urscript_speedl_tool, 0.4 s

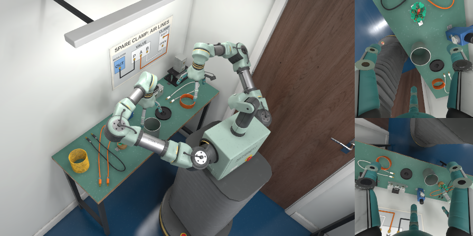R 219 991 1002, 0 100 0, -80 0 -60, 142, tips 0 -82 147, 71 41 147, -71 41 147. L -16 1103 888, 0 100 0, -79 0 61, 142, tips 0 82 147, 71 -41 147, -71 -41 147. Base. Camera 2188, 11 78 62, 99 -14 0

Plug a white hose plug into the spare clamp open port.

speedl(in_tool([-0.026, -0.028, 0.046, 0.00, 0.00, -0.07]), a=5) # right
rq_move(9) # right
set_thumb([0.000, 0.012, 0.000]) # right
set_index([-0.010, -0.005, 0.000]) # right
set_middle([0.010, -0.005, 0.000]) # right
speedl(in_tool([-0.009, 0.000, 0.016, 0.00, 0.00, 0.00]), a=5) # left
rq_move(28) # left
set_thumb([0.000, -0.027, 0.000]) # left
set_index([-0.020, 0.012, 0.001]) # left
set_middle([0.020, 0.012, 0.001]) # left
set_base([0.000, 0.000, 0.000])
